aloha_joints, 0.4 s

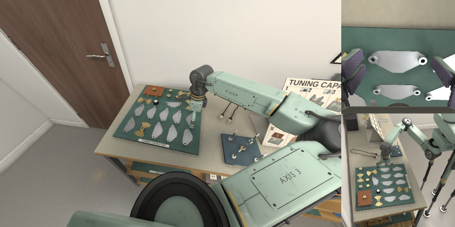R joints 68 106 -85 119 -74 87 -35, 642 -46 27, 0 0 -100, -100 6 0, 108. Torso joints 587. Base. Camera 234 12 495, 67 10 -74, 15 -99 0
[1.178, 1.842, -1.489, 2.074, -1.294, 1.511, -0.615, 0.90, 0.587, 0.000, 0.000, 0.000]

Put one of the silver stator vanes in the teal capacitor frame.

[1.177, 1.833, -1.505, 2.081, -1.311, 1.499, -0.611, 0.90, 0.587, 0.000, 0.000, 0.000]
